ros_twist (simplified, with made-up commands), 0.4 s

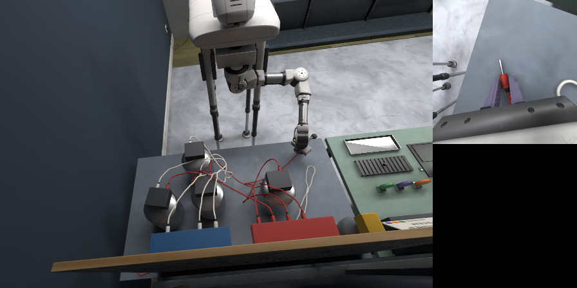R 530 366 754, -16 24 -96, 83 55 0, 19. Base. Camera 1147 -115 1910, -54 -3 -84, 8 99 -9

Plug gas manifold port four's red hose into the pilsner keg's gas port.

twist: {linear: {x: 0.000, y: -0.004, z: 0.027}, angular: {x: 0.00, y: 0.00, z: 0.00}}
gripper: {position: 0.000}
cmd_vel: {linear: {x: 0.000, y: 0.000}, angular: {z: 0.000}}
